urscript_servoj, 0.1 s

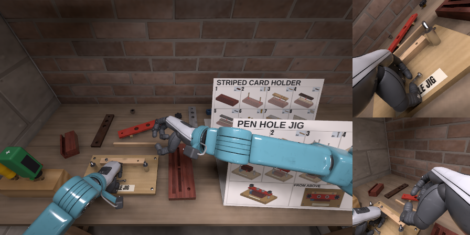R joints 60 35 -76 125 24 -45 93, 397 64 1072, -6 73 -68, 94 28 21, 10, tips 17 29 106, 18 65 108, 7 44 75. L joints -6 29 -22 129 0 -72 35, 369 209 874, 6 0 -100, -100 1 -6, 6, tips 17 -32 106, 18 -62 108, 6 -43 74. Torso joints 383. Base. Head 0 45. Camera 125 0 1443, 71 0 -70, 0 -100 0
servoj([1.0388, 0.6059, -1.3346, 2.1892, 0.4123, -0.7840, 1.6277]) # right
rq_move(229) # right
set_thumb([0.017, 0.029, 0.106]) # right
set_index([0.018, 0.065, 0.108]) # right
set_middle([0.007, 0.044, 0.075]) # right
servoj([-0.1087, 0.5033, -0.3849, 2.2461, 0.0012, -1.2601, 0.6132]) # left
rq_move(240) # left
set_thumb([0.017, -0.032, 0.106]) # left
set_index([0.018, -0.062, 0.108]) # left
set_middle([0.006, -0.043, 0.074]) # left
set_torso([0.383])
set_base([0.000, 0.000, 0.0000])
set_head([0.0015, 0.7813])

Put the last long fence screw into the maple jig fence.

servoj([1.0394, 0.6055, -1.3346, 2.1884, 0.4134, -0.7839, 1.6275]) # right
set_thumb([0.017, 0.029, 0.107]) # right
set_index([0.017, 0.065, 0.108]) # right
servoj([-0.1088, 0.5028, -0.3854, 2.2436, 0.0010, -1.2587, 0.6129]) # left
rq_move(251) # left
set_thumb([0.017, -0.036, 0.107]) # left
set_index([0.018, -0.057, 0.108]) # left
set_base([0.000, 0.000, 0.0001])
